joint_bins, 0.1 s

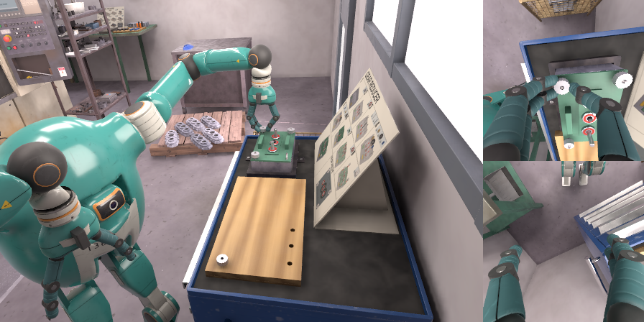R joints 110 68 -55 122 114 -103 -6, 367 -150 1074, 0 0 -100, 0 100 0, 126, tips 0 -75 146, 12 74 147, -12 74 147. L joints 118 135 -89 112 -74 99 19, 268 552 1040, 0 0 -100, 96 29 0, 14, tips 0 16 145, 12 -16 146, -12 -15 147. Torso joints 435. Base. Camera 842 -281 1534, -54 66 -52, 80 59 -8

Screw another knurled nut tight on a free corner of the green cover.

128 128 128 128 128 128 128 255 128 128 128 128 128 128 128 128 128 128 128 128 129 128 128 89 1 128 128 128 128 128 128 128 128 128 128 128 128 128
